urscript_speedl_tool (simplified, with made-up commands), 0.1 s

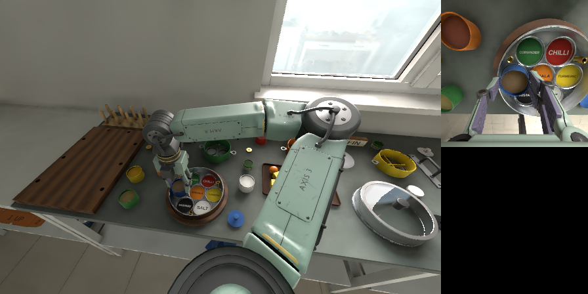R -146 493 317, 0 100 1, 99 0 -13, 55. Base. Camera 552, 0 70 71, 100 0 0

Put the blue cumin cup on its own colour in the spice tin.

speedl(in_tool([0.000, 0.000, 0.000, 0.00, 0.00, 0.00]), a=5)
rq_move(107)
set_base([0.000, 0.000, 0.00])
